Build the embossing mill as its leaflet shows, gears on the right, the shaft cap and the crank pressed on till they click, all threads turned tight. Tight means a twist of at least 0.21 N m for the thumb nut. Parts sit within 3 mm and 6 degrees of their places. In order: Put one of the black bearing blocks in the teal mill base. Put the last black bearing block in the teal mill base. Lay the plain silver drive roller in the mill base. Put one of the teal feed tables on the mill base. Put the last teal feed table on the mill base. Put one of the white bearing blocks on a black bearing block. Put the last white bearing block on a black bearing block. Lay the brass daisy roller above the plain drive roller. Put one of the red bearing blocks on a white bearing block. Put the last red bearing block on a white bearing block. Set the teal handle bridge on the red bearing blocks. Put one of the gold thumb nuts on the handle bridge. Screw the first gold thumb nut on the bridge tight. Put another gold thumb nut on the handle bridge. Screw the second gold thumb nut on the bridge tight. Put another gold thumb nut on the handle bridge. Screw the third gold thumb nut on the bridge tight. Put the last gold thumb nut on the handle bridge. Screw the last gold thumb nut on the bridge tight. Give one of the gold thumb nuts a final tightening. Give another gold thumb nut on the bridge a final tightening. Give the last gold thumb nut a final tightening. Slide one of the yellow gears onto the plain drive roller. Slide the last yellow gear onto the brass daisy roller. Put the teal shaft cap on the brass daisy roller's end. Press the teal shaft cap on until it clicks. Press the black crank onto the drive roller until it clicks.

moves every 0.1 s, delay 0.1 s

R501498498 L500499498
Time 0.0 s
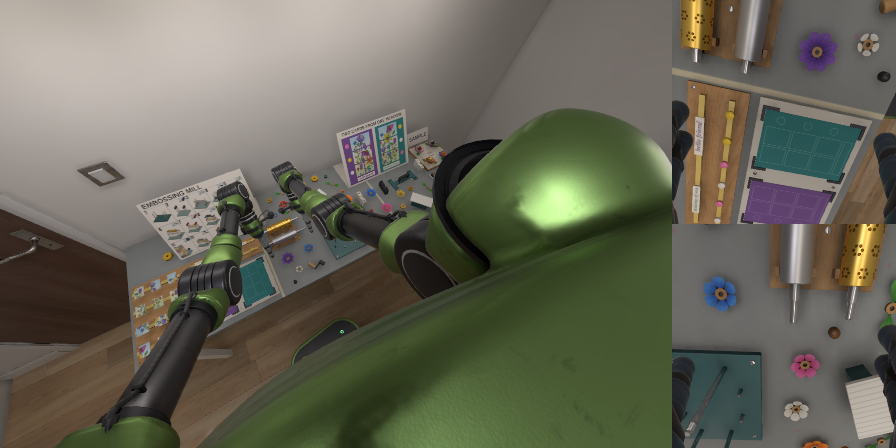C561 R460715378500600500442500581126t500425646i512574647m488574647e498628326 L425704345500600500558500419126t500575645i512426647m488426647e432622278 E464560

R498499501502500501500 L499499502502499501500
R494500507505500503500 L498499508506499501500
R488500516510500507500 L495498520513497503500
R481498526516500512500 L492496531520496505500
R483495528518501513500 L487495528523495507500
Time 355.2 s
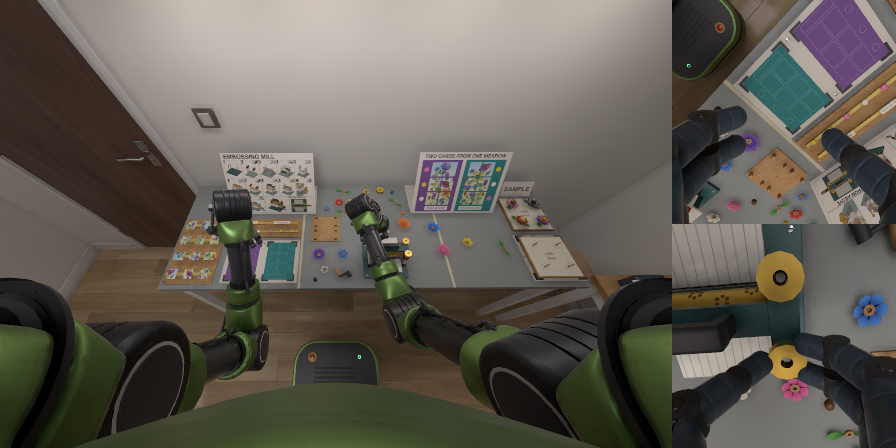C558 R535701357500600499400500498015t500483644i512516646m488516646e543650275 L428657339500600500434500575054t500536645i512466646m488465646e442655259 E500557

R500498501t500515494i500489496m500488496
R500498499t500499500i500499500m500499500
Rt500498500i500501500m500501500
R500498499500499500500t500497500i500503500m500502500
R500499500500488500500t500498500i500504500m500503500
R500500499500474500500t500498500
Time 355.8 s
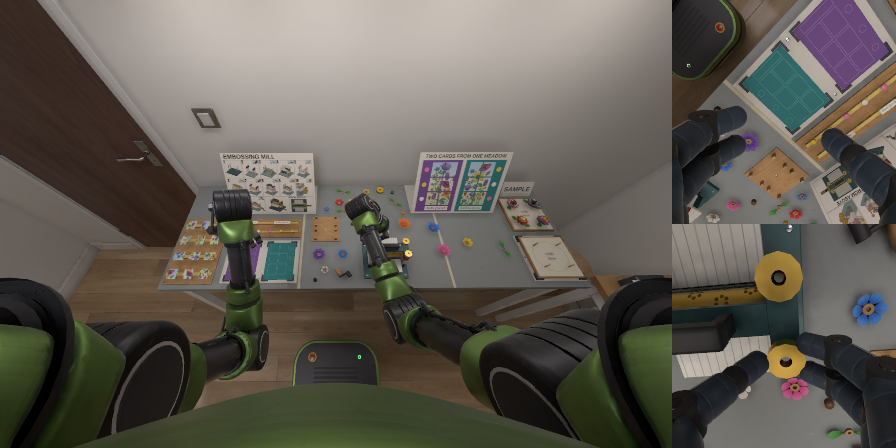C558 R535700356500600500400500498021t500480644i512518646m488518646e543651273 L428657338500600500434500575054t500536645i512466646m488465646e442655258 E500557

R500500499500456500500
R501500498500444500500
R501499499500443500500i500502500m500502500
R501499499501451500500t500502501i500497500m500497500
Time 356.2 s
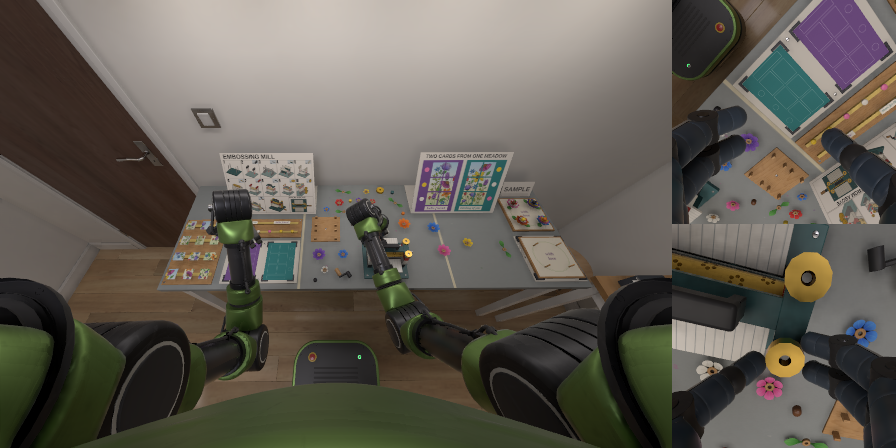C558 R535701356500600499417499444025t500478644i512521646m488521646e546653265 L428657338500600500434500575054t500536645i512466646m488465646e442655258 E500557

R500499500501468500500i500496500m500496500
Rt500503501
Rt500504500i500496500m500496500
Rt500505500i500501500m500501500
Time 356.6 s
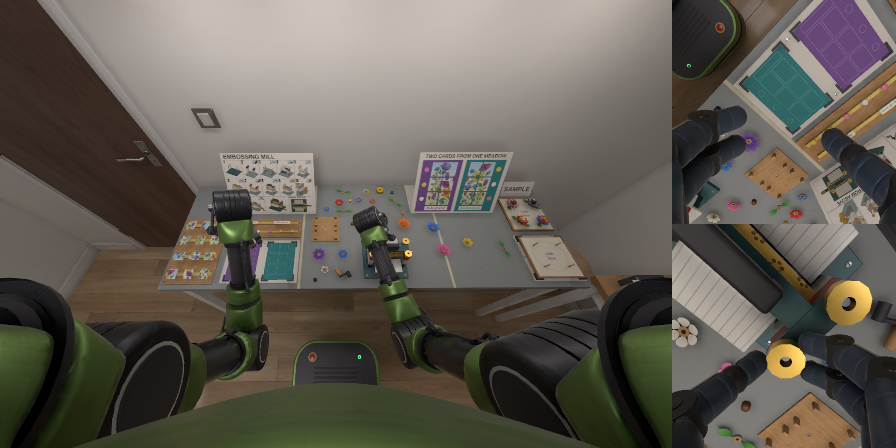C558 R535701357501600499436500423021t500481646i512518647m488518646e548654261 L428657338500600500434500575054t500536645i512466646m488465646e442655258 E500557

Rt500506498i500495499m500496499
Rt500517492i500485494m500486494
Rt500526486i500476490m500477490
Ri500478490m500479491
hold
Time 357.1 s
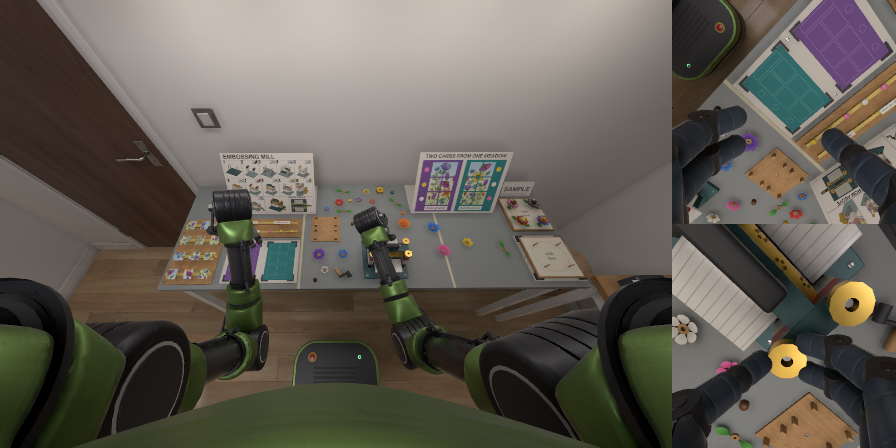C558 R535701357500600499436500423016t500484644i512517646m488516646e548655261 L428657338500600500434500575054t500536645i512466646m488465646e442655258 E500557

R500499498500501500500t500519491i500483493m500484494
R500499499500508500500t500516493i500485495m500486495
R500499499500518500500t500518492i500484494m500485494
R500499499501530500500t500518493m500485495
R500499500501538500500t500520491i500482493m500483494
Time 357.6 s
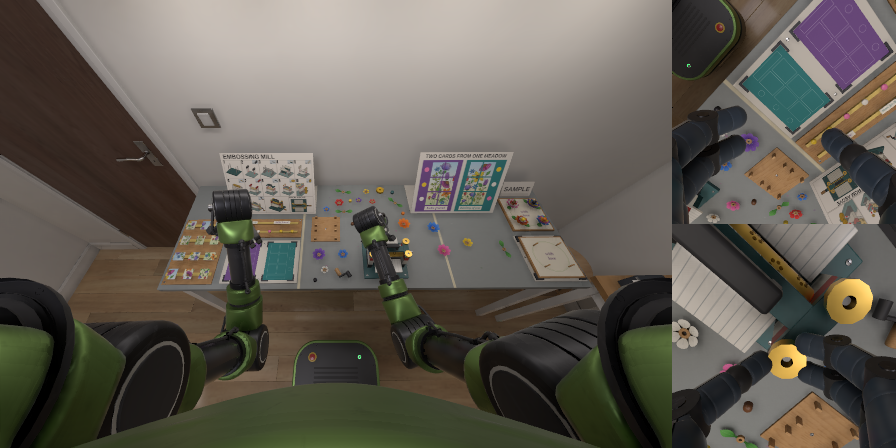C558 R535701357500600499428500431016t500483644i512516646m488516646e547654263 L428657338500600500434500575054t500536645i512466646m488465646e442655258 E500557

R499499501501538500500t500523489i500481492m500480492
R499499501500533500500t500526487i500480491m500478490
R499499502500522499500t500525487
Ri500482492
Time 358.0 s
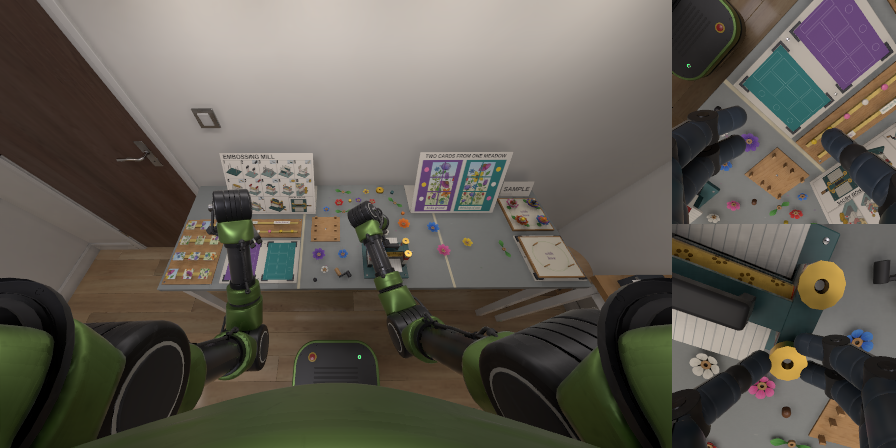C557 R535701356500600499407500464016t500483644i512514645m488518646e545652269 L428657339500600500434500575054t500536645i512466646m488465646e442655259 E500557

R498498504501505500500t500524488i500485494m500476490
hold
Rm500475489
R498498504501501500500
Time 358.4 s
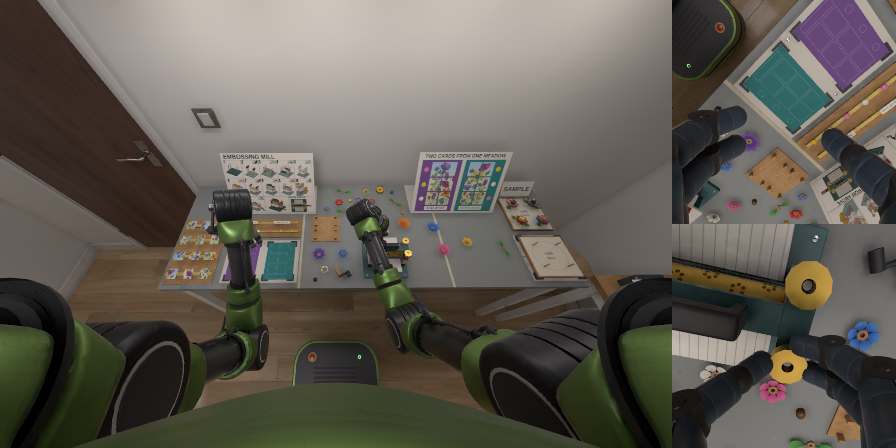C557 R535701356500600499405500470015t500484644i512513645m488518646e544652270 L428657339500600500434500575054t500536645i512466646m488465646e442655259 E500557

R498498505501505500500
R498498505501513500500
R499498505501520500500
R499498506501525500500
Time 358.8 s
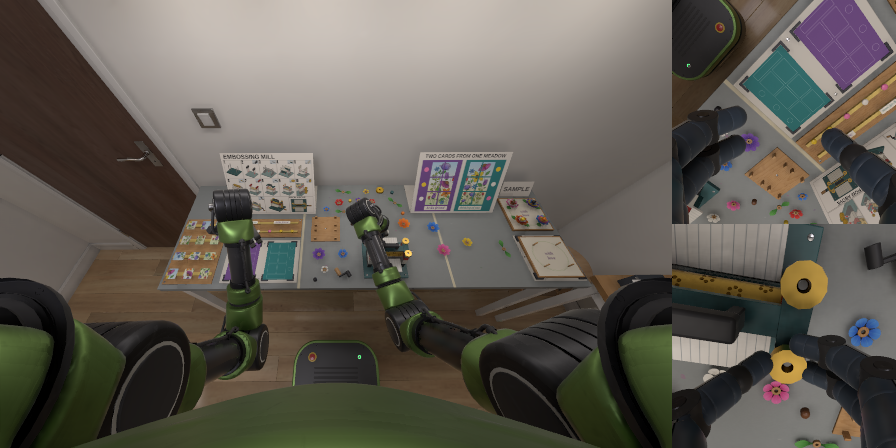C557 R535701356500600499401500483015t500484644i512512645m488519646e544652272 L428657339500600500434500575054t500536645i512466646m488465646e442655259 E500557

R499498506501522499500i500484492m500477491
hold
hold
R500499506501503500500
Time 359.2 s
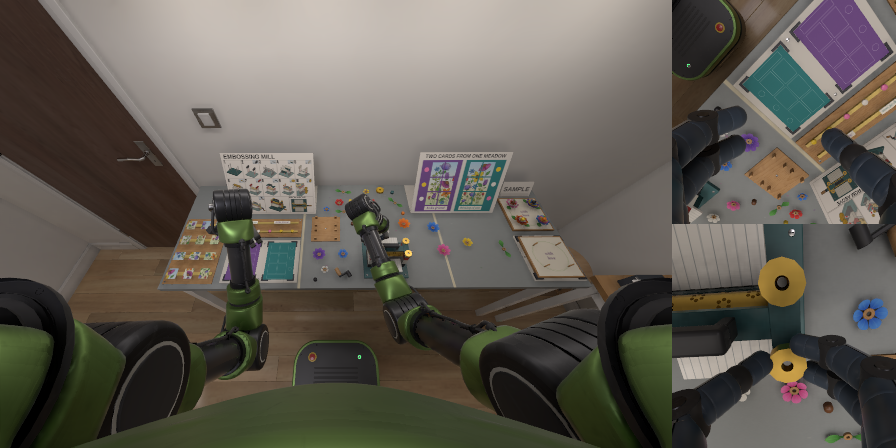C557 R535701356501600499400501498015t500484644i512513645m488519646e543650275 L428657339500600500434500575054t500536645i512466646m488465646e442655259 E500557

Rt500525488i500482492
hold
Rt500519491i500486494m500482493
Rt500507497i500495498m500494498
Rt500499500i500501500m500501500
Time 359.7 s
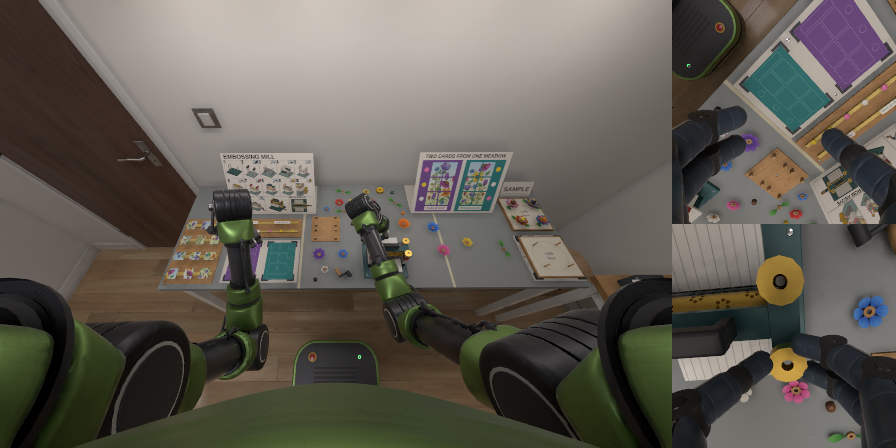C557 R535701357500600498400500499016t500483644i512514645m488519646e543650275 L428657339500600500434500575054t500536645i512466646m488465646e442655259 E500557

Rt500498500i500502500m500502500
R500498504t500497500i500502500m500504500
Rt500497500i500502500m500504500
Ri500500499
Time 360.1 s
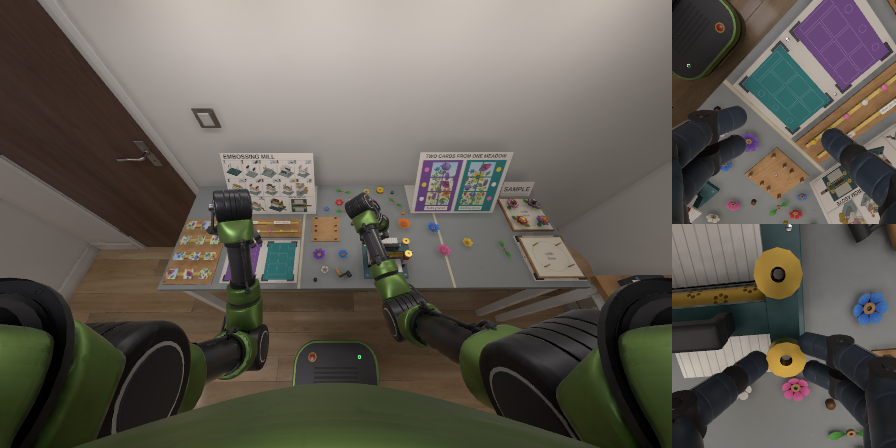C558 R535701357500600499400500499024t500480644i512519646m488522647e543650275 L428657339500600500434500575054t500536645i512466646m488465646e442655258 E500557

hold
R501495499
R505476497501495500500
R511457494500489500500i500497499
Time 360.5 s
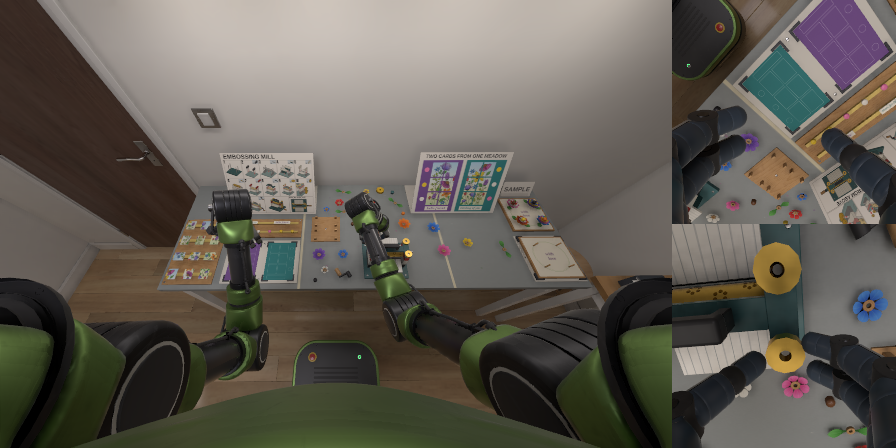C558 R535699357500600500400500498027t500479644i512521646m488524647e543650274 L428657338500600500434500575054t500536645i512466646m488465646e442655258 E500557

R523457490500478500500i500496499
R534472485500467500500t500499500i500502500
R544488480500457500500t500498501i500504501
R549496478500452500500i500505501
